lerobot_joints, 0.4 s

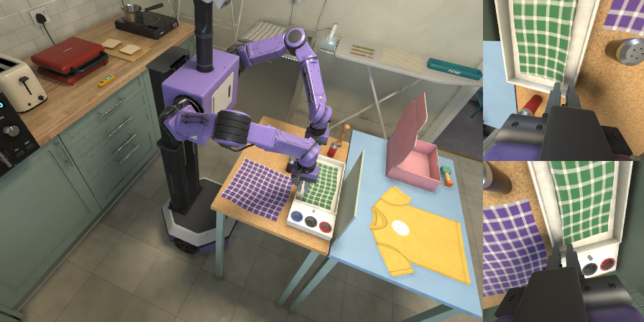R joints 125 21 39 96 -49 -58 -21, 554 -134 75, 17 1 -99, 99 1 17, 14. L joints 121 18 46 93 -50 -63 -13, 553 88 76, 17 0 -99, -99 -1 -17, 14. Torso joints 746. Base. Camera 504 -837 923, -20 64 -74, 92 38 8
{"right_j1.pos": 125.0, "right_j2.pos": 21.5, "right_j3.pos": 39.3, "right_j4.pos": 96.0, "right_j5.pos": -48.6, "right_j6.pos": -58.4, "right_j7.pos": -20.5, "right_grip.pos": 15, "left_j1.pos": 120.7, "left_j2.pos": 17.5, "left_j3.pos": 45.9, "left_j4.pos": 92.6, "left_j5.pos": -50.3, "left_j6.pos": -63.2, "left_j7.pos": -12.8, "left_grip.pos": 15, "t1.pos": 746.3, "forward.pos": 0.0, "left.pos": 0.0, "turn_left.pos": 0.0}

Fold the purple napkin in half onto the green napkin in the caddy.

{"right_j1.pos": 132.8, "right_j2.pos": 27.1, "right_j3.pos": 37.6, "right_j4.pos": 104.7, "right_j5.pos": -46.4, "right_j6.pos": -61.3, "right_j7.pos": -19.3, "right_grip.pos": 48, "left_j1.pos": 125.5, "left_j2.pos": 16.3, "left_j3.pos": 48.0, "left_j4.pos": 96.9, "left_j5.pos": -45.1, "left_j6.pos": -66.5, "left_j7.pos": -9.4, "left_grip.pos": 50, "t1.pos": 746.4, "forward.pos": 0.0, "left.pos": 0.0, "turn_left.pos": 0.0}
